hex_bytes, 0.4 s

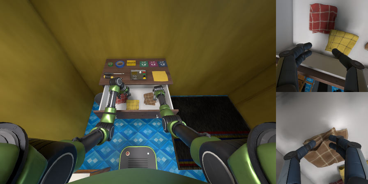R 194 893 561, -4 100 -4, -26 -5 -96, 33, tips 0 -25 145, 12 25 146, -12 26 146. L -140 759 483, -18 98 3, 97 17 16, 53, tips 0 36 145, 12 -35 147, -12 -35 147. Base. Head 0 54. Camera 921, 0 81 58, 100 0 0

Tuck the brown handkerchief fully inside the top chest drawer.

8037F98657FB7FD80EB528007DC80E80080A80E80080A80E80080080080080080092D800800800800800800800800800800800800800800
